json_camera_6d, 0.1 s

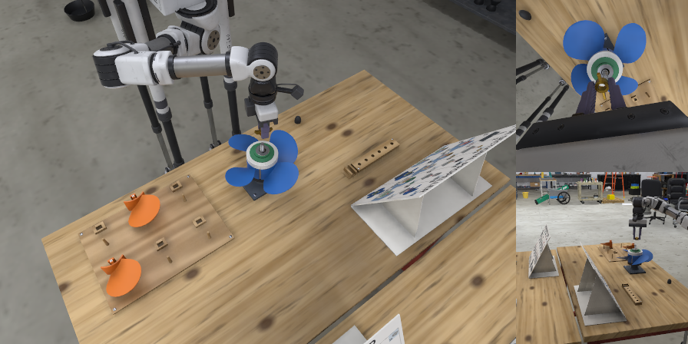R 15 -115 965, 2 57 82, 25 79 -56, 23. Base. Camera 952, -1 -57 -82
{"arm": {"position": [0.015, -0.115, 0.965], "rotation": [0.969, -0.213, 0.125, 0.246, 0.792, -0.559], "gripper": 0.023}, "base": [0.000, 0.000, 0.000]}

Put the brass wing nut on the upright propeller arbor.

{"arm": {"position": [0.007, -0.108, 0.967], "rotation": [0.969, -0.211, 0.129, 0.247, 0.792, -0.558], "gripper": 0.000}, "base": [0.000, 0.000, 0.000]}
